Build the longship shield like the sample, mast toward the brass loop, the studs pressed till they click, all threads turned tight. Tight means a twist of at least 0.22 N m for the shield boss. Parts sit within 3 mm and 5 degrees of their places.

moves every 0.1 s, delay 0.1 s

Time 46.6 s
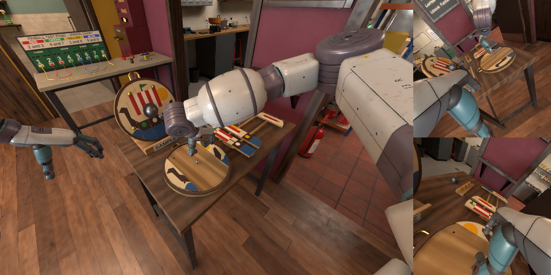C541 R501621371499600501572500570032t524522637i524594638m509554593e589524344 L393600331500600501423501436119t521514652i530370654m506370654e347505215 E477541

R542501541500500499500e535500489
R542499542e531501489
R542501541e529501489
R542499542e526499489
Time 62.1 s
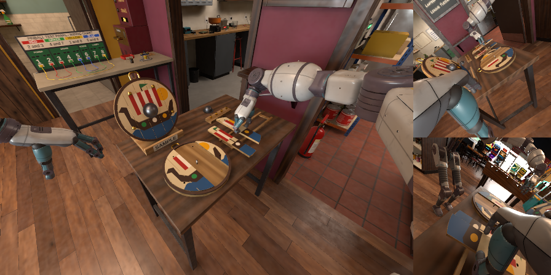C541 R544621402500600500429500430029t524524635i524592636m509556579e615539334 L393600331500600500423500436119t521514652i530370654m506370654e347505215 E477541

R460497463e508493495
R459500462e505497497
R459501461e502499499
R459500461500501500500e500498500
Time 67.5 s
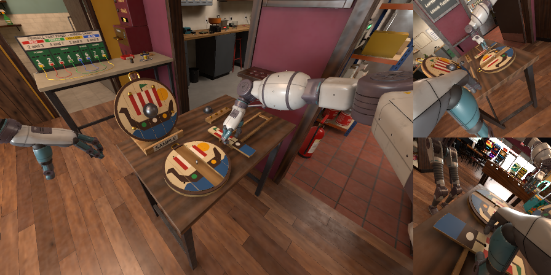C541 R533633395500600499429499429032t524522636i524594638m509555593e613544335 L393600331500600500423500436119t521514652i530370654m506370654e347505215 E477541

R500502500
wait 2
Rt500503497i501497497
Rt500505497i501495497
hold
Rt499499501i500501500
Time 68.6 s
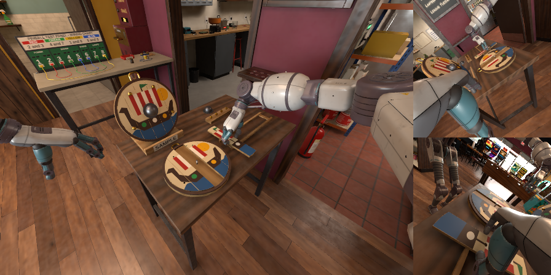C541 R533633396500600499429500429028t524524635i525592636m509554590e613544335 L393600331500600500423500436119t521514652i530370654m506370654e347505215 E477541

Rm500500496
Rm500500496
Rm500500496
R500500500m500500496
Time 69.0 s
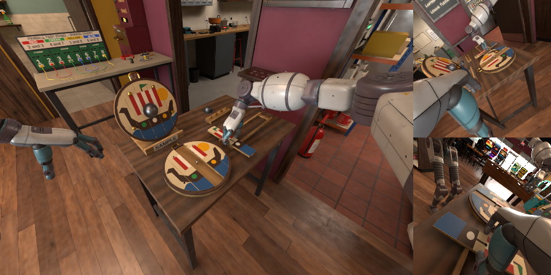C541 R533633396500600500429500429029t524524635i524592636m509554585e613544335 L393600331500600500423500436119t521514652i530370654m506370654e347505215 E477541

R500498500
R500497500m500500496
R500490500
R500479500
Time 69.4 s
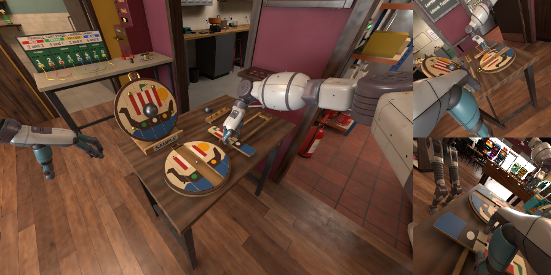C541 R533632395500600499429500429029t524524635i524592636m509554581e613543335 L393600331500600500423500436119t521514652i530370654m506370654e347505215 E477541

R493471494m500501498e505486498
R481471483e505484498
R470479472e504488498
R463490465e502495499
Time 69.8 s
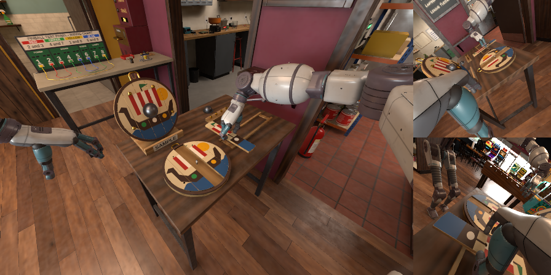C541 R527621389500600500429500429029t524524635i524592636m509555579e615538334 L393600331500600500423500436119t521514652i530370654m506370654e347505215 E477541

R459497462e498497501
R458501461e496498502
R457500461500501501500e494497503
R458501460e492498504
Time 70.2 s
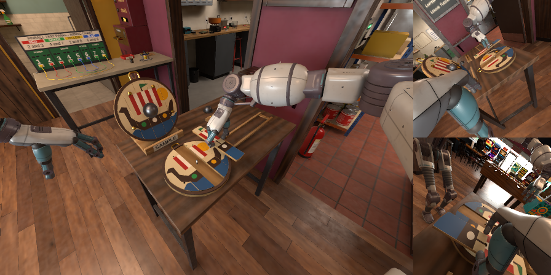C541 R510620373501600500429500430029t524524635i524592636m509555579e613536335 L393600331500600500423500436119t521514652i530370654m506370654e347505215 E477541

R458500462e488498506
R461502463e484499508
R468507471e488502506
R481513483e492505504
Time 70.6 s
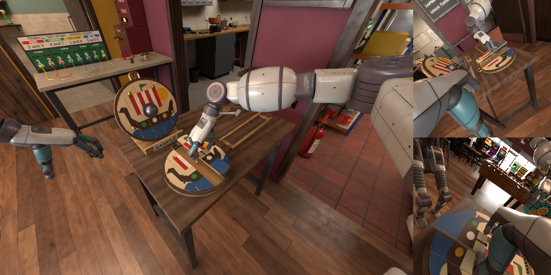C541 R494621359501600500429501430029t524524635i524592636m509555579e608536338 L393600331500600500423500436119t521514652i530370654m506370654e348505215 E477541

R492514493
R499508498
hold
hold
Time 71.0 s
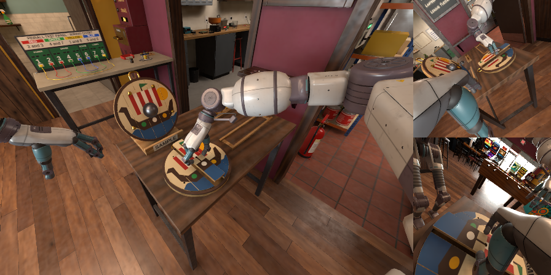C541 R492624357500600500429500430029t524524635i524592636m509555579e606537338 L393599331500600500423500436119t521514652i530370654m506370654e347505214 E477541

hold
R500501500500501500500
R500503500
R501505500499501500500
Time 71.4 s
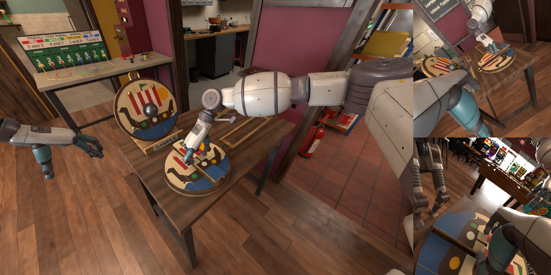C541 R492625357500600500428500431029t524524635i524592636m509555579e607537338 L393599331500600500423500436119t521514652i530370654m506370654e348505215 E477541

R500506500498500499500
R500507500
R499506500499500499500
R500504500
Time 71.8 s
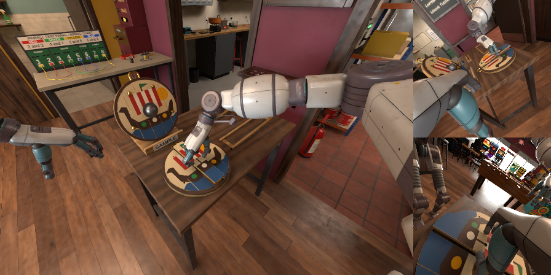C541 R492628356501600498428499431029t524524635i524592636m509555579e606539339 L393599331500600500423500436119t521514652i530370654m506370654e347505215 E477541

hold
hold
hold
R500500500500500499500
R500501501
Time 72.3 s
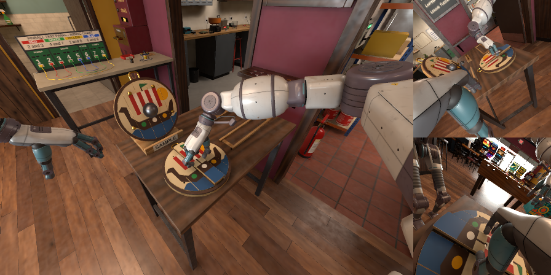C541 R492628356501600497428499431029t524524635i524592636m509555579e605539339 L393599331500600500423500436119t521514652i530370654m506370654e347505215 E477541

R500503501500500499500
R500505500
R500506499
R500505500
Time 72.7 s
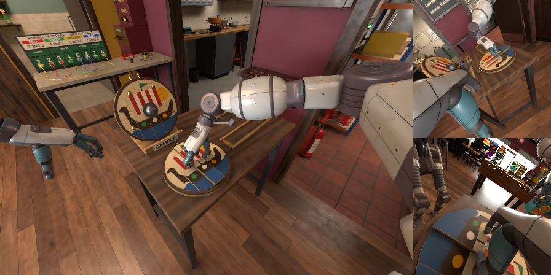C541 R493630357503600497428500431029t524524635i524592636m509555579e605540339 L393599331500600500423500436119t521514652i530370654m506370654e347505215 E477541

R500504500
R500503500501500501500
hold
R500500500501500501500
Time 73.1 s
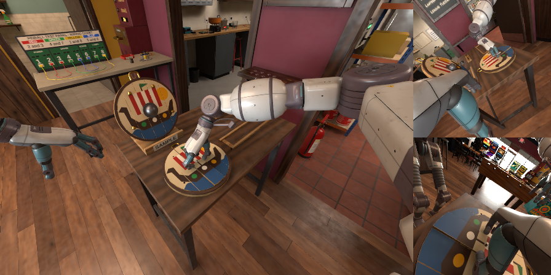C541 R493631357502600498428500431029t524524635i524592636m509555579e605541339 L393599331500600500423500436119t521514652i530370654m506370654e347505215 E477541

R500500500
Re500497500
hold
hold
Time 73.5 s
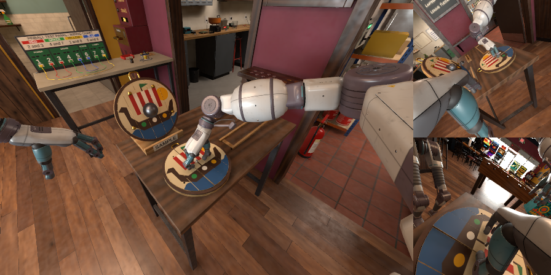C541 R493632357501600499428500431029t524524635i524592636m509555579e605541339 L393599331500600500423500436119t521514652i530370654m506370654e347505215 E477541

Rt501512497i502488497
Rt500504499i500496499
Rt500500501i500500501
R500498500t500499502i500501502
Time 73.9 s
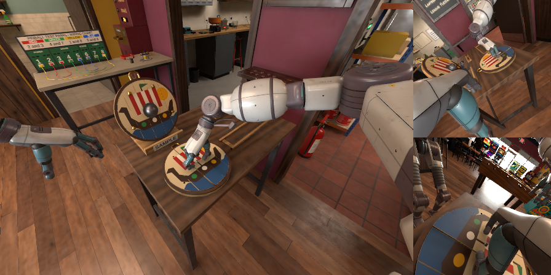C541 R492632357501600499428500431029t524524636i524592636m509555579e605540339 L393600331500600500423500436119t521514652i530370654m506370654e347505215 E477541

R500495500t500499502
R500486500t500499500i500501501m500499503
R500477499m500500507
R500473500t500499499i499501500m500498509e502487499
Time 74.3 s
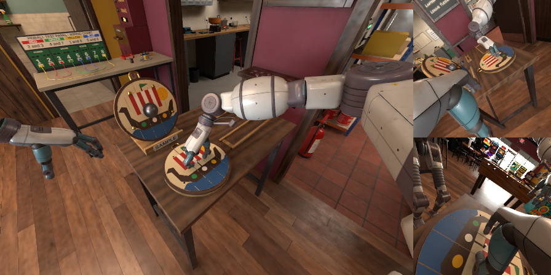C541 R492626357501600499428500431030t524523637i524593638m509555582e606538339 L393600331500600500423500436119t521514652i530370654m506370654e347505215 E477541

R500477500m500499509e502488499
R500486500m500500507e502493499
Re500498500
Rm500501503
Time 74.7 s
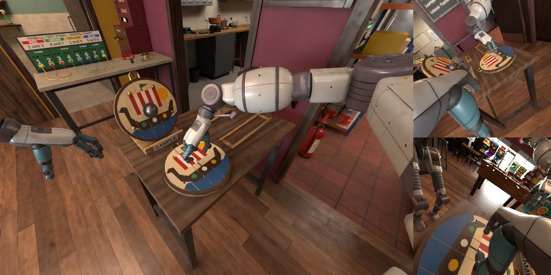C541 R492620357501600499428500431031t524522636i524594638m509554591e607535338 L393600331500600500423500436119t521514652i530370654m506370654e347505215 E477541

hold
Rt500499500i500501500
Rt500497504i500505505m499500505
Rt500488513i501516514m498503525
Rt500476516i503527515m497528550
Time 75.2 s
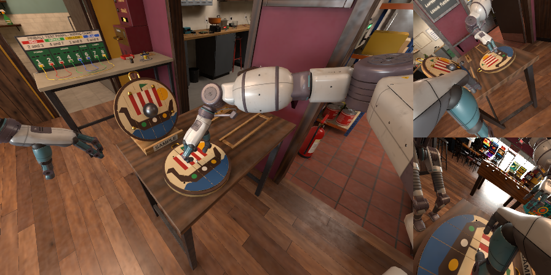C541 R492620357501600499428500431035t524520638i524597641m508554596e607535338 L393600331500600500423500436119t521514652i530370654m506370654e347505215 E477541

Rt499471511i505525510m498566554
Rt500476504i505514503m499564536
Rt498487500i504508500m500544514
Rt498494499i502505499m500522501
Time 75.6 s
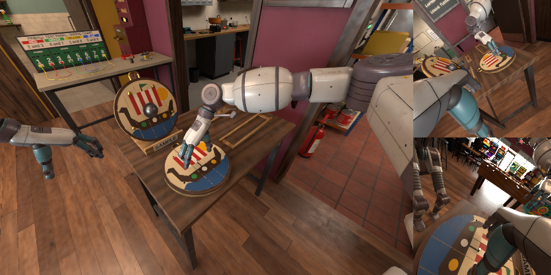C541 R492620357501600499428500431104t524492653i528625654m506608654e607535338 L393600331500600500423500436119t521514652i530370654m506370654e347505215 E477541

hold
Ri500501500
R500500502t500503501i500496501m500500499
R503500513500504500500t500506501i500492501m500495499
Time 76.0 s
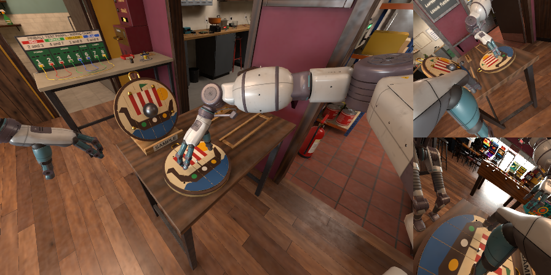C541 R492620357501600499428500431119t522486652i530630653m506629655e607535338 L393600331500600500423500436119t521514652i530370654m506370654e347505215 E477541

R505500527500508500500t500510502i500490501m500491500
R508500541500513500500t500511501i500489500m500490500e502501499
R509500549500516501500t500511500i500490500m500489500e500499500
R510500554501518501500t500510500i500490500m500489500
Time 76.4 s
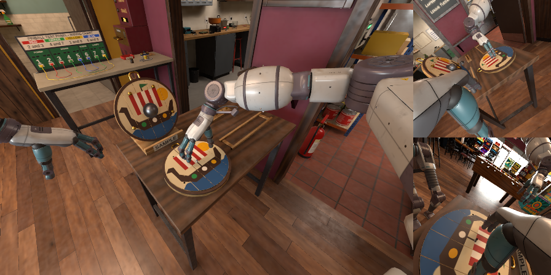C541 R495620369501600498419500441100t522498654i530617655m506620654e607536338 L393600331500600501423500436119t521514652i530370654m506370654e347505215 E477541

R510500555501518500500t500509499i500490500m500489500
R510500555501518500500t500509500i500489500m500489500e494502503
R510500555501518500500t500510500i500489500m500489500e493501503
R510500555501518500500t499511500i500489500m500489500e490500504
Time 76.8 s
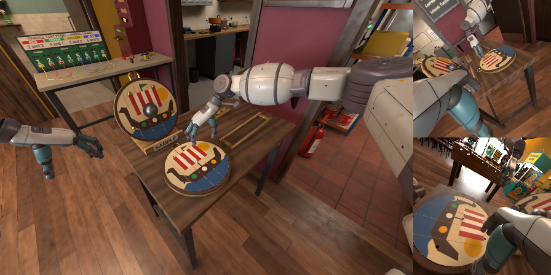C541 R499620391500600498407499464075t522509653i530604655m506606654e605537339 L393600331500600500423500436119t521514652i530370654m506370654e347505215 E477541

R510500555501517500500t500510500i500489500m500488500e487501505
R510500555502517500500t500509500i500488500m500488500
R510502555502518500500t500509500i500488500m500488500
R509500555502518500500t500509500i500488500m500489500
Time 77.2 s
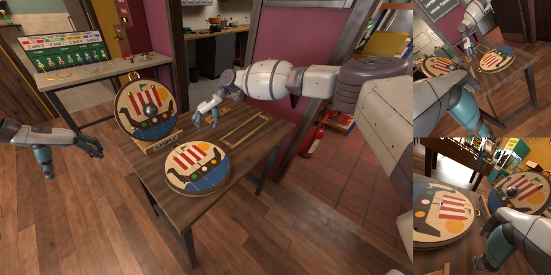C541 R502621411500600498401500484052t522520653i530592655m506593654e600538341 L393600331500600500423500436119t521514652i530370654m506370654e347505215 E477541

R510500555502518500500t500510500i500494500m500489500e478503508
R509500553502517500500t500510500i500494500m500495500e474503509
R509500550502516500500t500510500i500496500m500495500e473504508
R507502538501513499500t500502499i500495499m500499499
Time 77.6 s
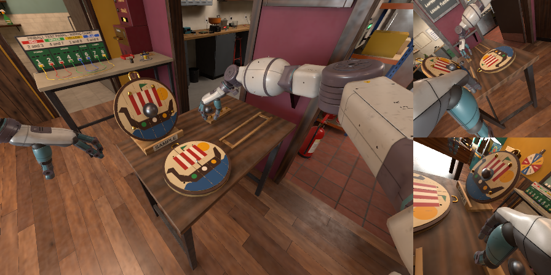C541 R507620436499600499401499512028t522532654i530580655m506580655e588541345 L393600331500600500423500436119t521514652i530370654m506370654e347505215 E477541

R505504526501509499500t500500499i500498500m500499500
R501503513t500502500m500499500
R500501505501502500500t500502500i500499500m499500500
Rt500507499i500496499m500498499
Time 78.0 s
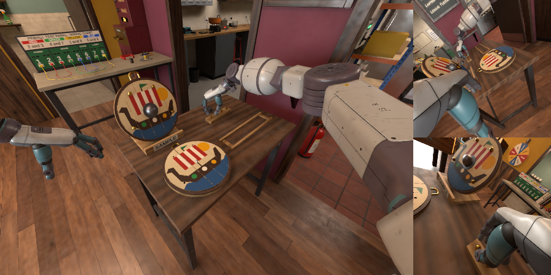C541 R508622446499600499403500523023t522535653i530577655m506579654e583543346 L393600331500600500423500436119t521514652i530370654m506370654e348505215 E477541

Rt500501500i500501500m500499500
R500502500t500501500i500501500m500500501
R500507500501500500500t500498501i500503501m500500501
R499512500t500500501i500501500
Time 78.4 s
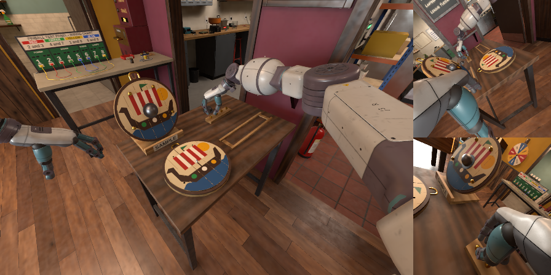C541 R508622446499600500403499523019t522538653i530577654m506578655e583543346 L393600331500600501423500436119t521514652i530370654m506370654e347505215 E477541

R499512500
R499510500t500501500
R500508500
R500508500
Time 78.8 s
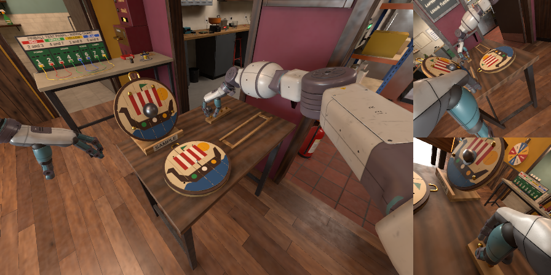C541 R508626446499600500403499524019t522538654i530578654m506578655e582546346 L393600331500600500423500436119t521514652i530370654m506370654e347505215 E477541

R500506500
R500505500
R500503500
hold
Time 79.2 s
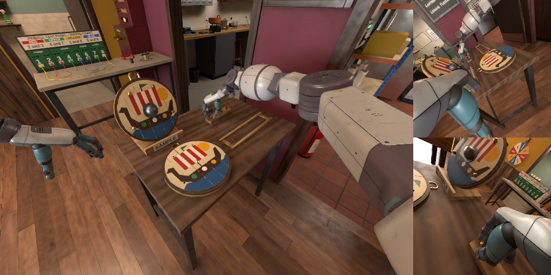C541 R508629446499600500403499524019t522538653i530578654m506578655e582547346 L393600331500600500423500436119t521514652i530370654m506370654e347505215 E477541

hold
Rt500504500i500497500m500496500
Rt500505500i500495500m500494500
Rt500505500
Rt500506500i500495500m500494500
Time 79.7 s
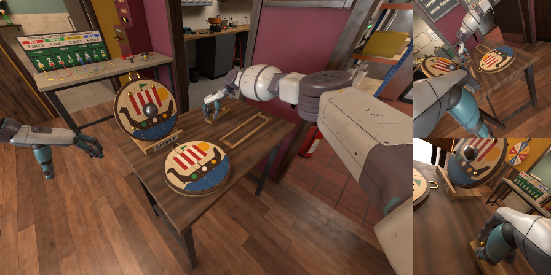C541 R508629446499600500403499524013t522540654i530574655m506574655e582547346 L393600331500600500423500436119t521514652i530370654m506370654e347505215 E477541

Rt500506500i500495500m500494500
Rt500507499i500495500m500494499
Rt500504499i500499500m500498499
Rt500508497i500497498m500498498
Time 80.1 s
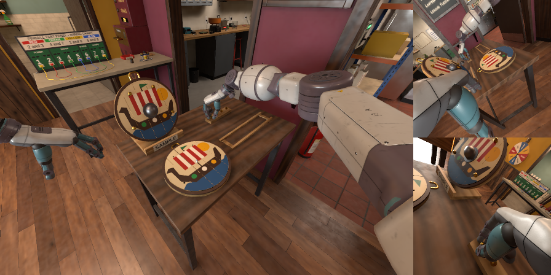C541 R508629446499600500403499524007t522542654i530570655m506570656e582547346 L393600331500600501423500436119t521514652i530370654m506370654e347505215 E477541

Rt501512496i500495498m500497498
Rt501515495i500493497m500495497
R500500500t501513496
R500498500
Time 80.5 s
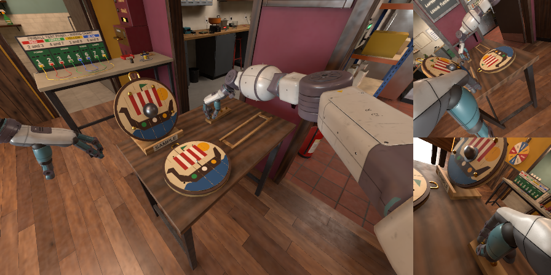C541 R508629446499600500403499523005t522545653i530570654m505570655e582547346 L393600331500600500423500436119t521514652i530370654m506370654e347505215 E477541

R500494500t500511497m501494498
R500489500i499494498
R500483498t500509497i499495498e505486500
R499477495
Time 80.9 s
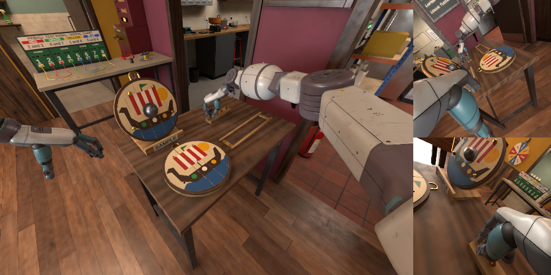C541 R508626446499600500403499523004t522546653i530569654m505570655e583544346 L393600331500600500423500436119t521514652i530370654m506370654e347505215 E477541

R495477483
R491486465500501500500
R488495451e541477487
R487499446500501500500t500511497i500494498m501494497
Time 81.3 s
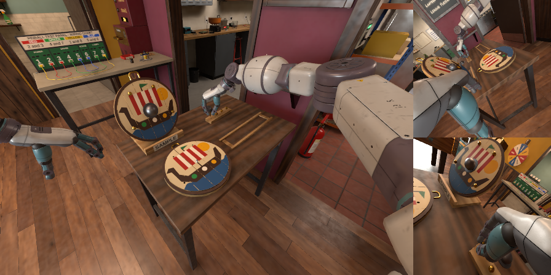C541 R506619436500600501403500524004t522545653i530569654m505570655e596536343 L393600331500600500423500436119t521514652i530370654m506370654e348505215 E477541

R486499446500502500500
R486501445e527483488
R486500446499501501500e522481489
R487500446499501501500e518481490
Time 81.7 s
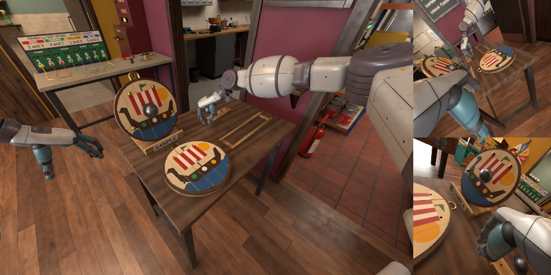C541 R500619414500600501404500527004t522546653i530569654m506570655e607527338 L393600331500600500423500436119t521514652i530370654m506370654e347505215 E477541

R487500446499502501500
R486499446e514490492
R486500446499501500500e516499492
R487501446499501500500e514503493
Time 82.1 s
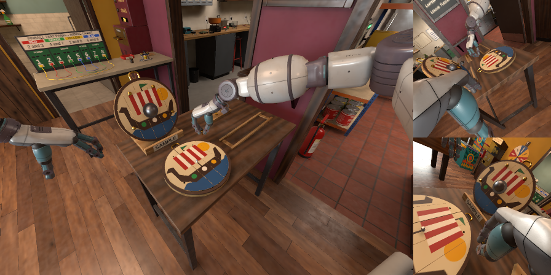C541 R495619391499600501404499529004t522546653i530569654m506570655e613522334 L393600331500600500423500436119t521514652i530370654m506370654e347505215 E477541

R487501446499502500500e511499494
R487500446e509505496
R486499446499501500500e507507498
R486501446499502500500e504505500
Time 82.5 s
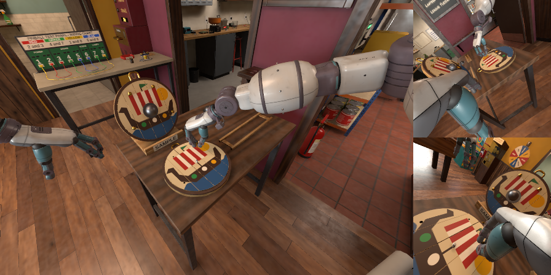C541 R490619369500600501405499531004t522546653i530569654m506570655e617524332 L393600331500600500423500436119t521514652i530370654m506370654e347505215 E477541

R486500446
R486500446499501501500
R487501447499501501500 L500500500
R487502449499502500500e493508505
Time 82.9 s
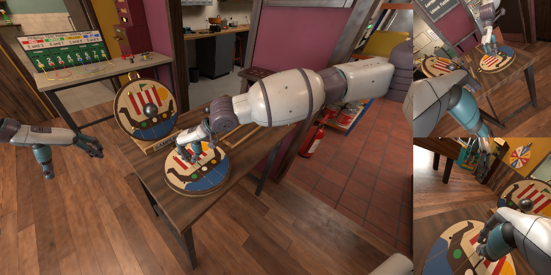C541 R484619346499600501406499533004t522546653i530569654m506570655e617526332 L393600331500600500423500436119t521514652i530370654m506370654e347505215 E477541

R490506458e490507506 Le500500500
R493510473e490507506
R497515486499500500500 Le499505499
R498504497e498503501
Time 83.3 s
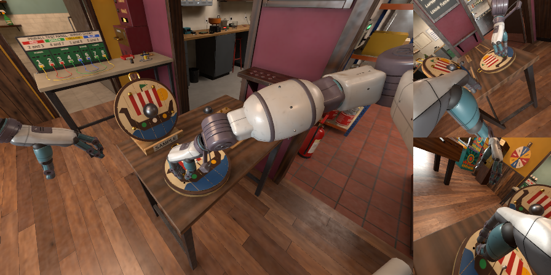C541 R481621331500600500406500535004t522546653i530569654m506570655e614528334 L393599331500600500423500436119t521514652i530370654m506370654e347505214 E477541

Re500503499
hold
hold
Rt499510497m501493496
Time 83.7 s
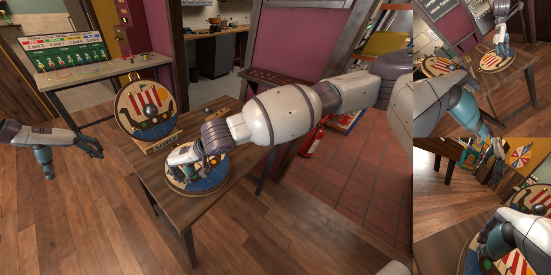C541 R480623331499600500406499535004t522546653i530569654m506570655e614532335 L393600332500600501423500436119t521514652i530370654m506370654e347506215 E477541

hold
R500500500
R501502499
R501504499501500499500
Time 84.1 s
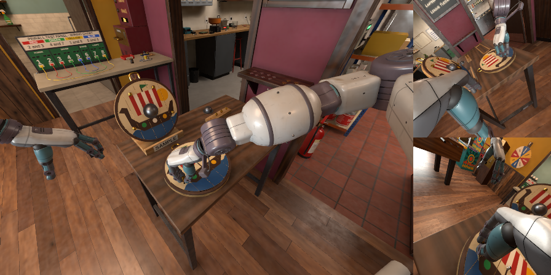C541 R480623331499600500406499535004t522545653i530569654m506570655e614532335 L393601331500600500423500436119t521514652i530370654m506370654e347505215 E477541

R500505500
R499506500
R500506500
R500506500
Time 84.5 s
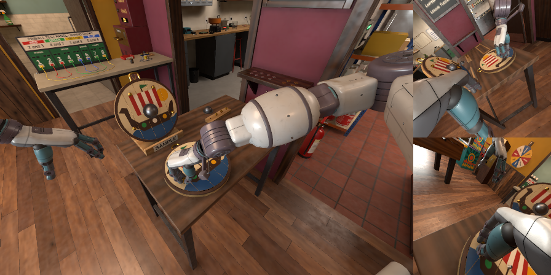C541 R480625331500600501406500535004t522545653i530569654m506570655e613533335 L393601331500600500423500436119t521514652i530370654m506370654e347505215 E477541

R500506500
R500505500
R500503500
hold
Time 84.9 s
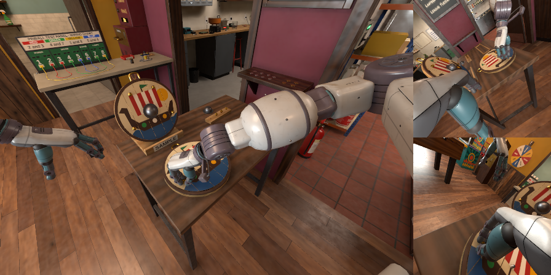C541 R480628331500600501406500535004t522545653i530569654m506570655e613534335 L393601331500600500423500436119t521514652i530370654m506370654e347505215 E477541

hold
Rt499508498i499496499m500495498
Rt500503499i500499499m500498499
Rt500499500i500501500m500501500
hold
